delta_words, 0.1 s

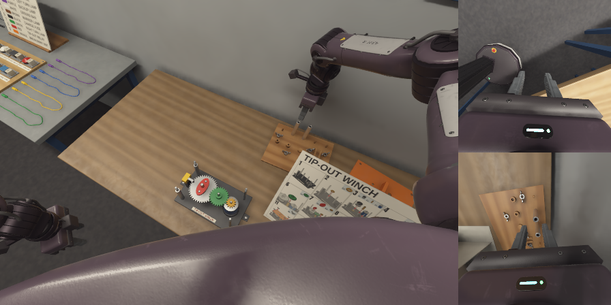R 290 607 524, 0 100 0, 49 1 87, 31. L -451 653 88, 0 100 0, -48 0 88, 41. Base. Head -10 60. Camera 1614, 0 87 50, 100 0 0

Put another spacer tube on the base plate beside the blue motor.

R down 5 away 1 tipaway 0 L left 1 B500500500
